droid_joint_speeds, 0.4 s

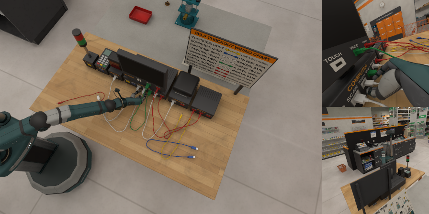R joints -50 72 47 -6 74, 602 693 893, -1 88 -47, 100 -1 -3, 13, tips 15 27 124, 15 67 125, 7 43 70. Torso joints 570. Base. Camera 944 255 2088, -15 31 -94, 91 42 0

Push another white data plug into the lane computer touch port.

[0.02, -0.07, 0.15, -0.07, -0.01, 0.87, -0.001, 0.007, 0.000, 0.000, 0.000, 0.000, 0.000, 0.001, 0.002, 0.000, 0.000, 0.000, -0.002]
